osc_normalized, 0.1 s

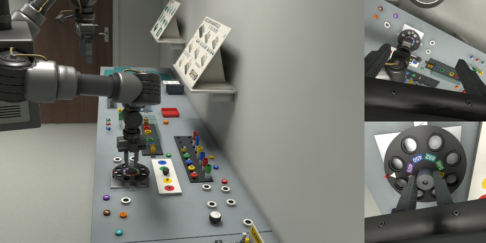R 468 -20 70, 1 0 -100, 100 -9 1, 27. L 313 52 503, 0 0 -100, 0 100 0, 110. Base. Camera 88 -1243 808, 40 83 -39, 91 -41 7

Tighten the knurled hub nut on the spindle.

[0.000, 0.000, 0.000, 0.000, 0.005, -0.330, 0.66, 0.000, 0.000, 0.000, 0.000, 0.000, 0.000, -1.00, 0.000, 0.000, 0.000]
